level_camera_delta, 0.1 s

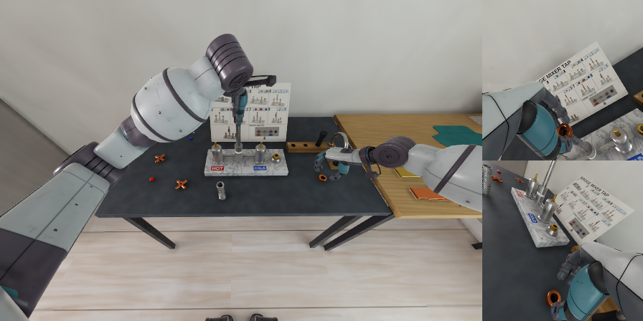R 375 577 419, -2 100 3, -63 -3 77, 46, tips 21 25 153, 34 91 155, 9 91 154. L -10 353 511, 0 100 3, 5 3 -100, 24, tips 21 -33 153, 34 -77 155, 8 -78 154. Base. Head 0 50. Camera 1412, 0 77 64, 100 0 0

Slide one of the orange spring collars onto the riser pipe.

R500500500500500500501t500500500i500500500m500500500 L500504500500500500485t501489497i499506498m500504499 B500500500
